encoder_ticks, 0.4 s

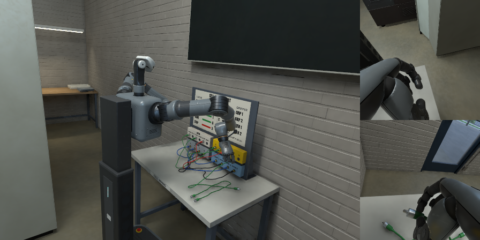R joints 93 96 -119 108 -103 85 -9, 406 -464 192, 25 -12 -96, -71 -70 -10, 0, tips 16 34 108, 25 55 109, 6 45 63, -14 42 57. L joints 105 71 -126 98 -74 84 43, 451 330 223, 28 39 -88, 96 -4 29, 8, tips 17 -29 108, 25 -64 109, 6 -44 75, -13 -41 66. Torso joints 745. Base. Camera -748 -1085 807, 70 65 -27, 69 -72 6
3109,3141,697,3273,872,3010,1941,0,16,34,108,25,55,109,6,45,63,-14,42,57,3239,2857,620,3168,1208,3002,2540,8,17,-29,108,25,-64,109,6,-44,75,-13,-41,66,745,0,0,2048

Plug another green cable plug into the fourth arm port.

3167,3063,728,3335,893,3008,1928,0,22,53,98,24,36,95,6,45,63,-13,42,58,3238,2856,620,3166,1208,3001,2539,8,16,-29,107,25,-63,109,6,-44,75,-13,-41,66,745,0,0,2048
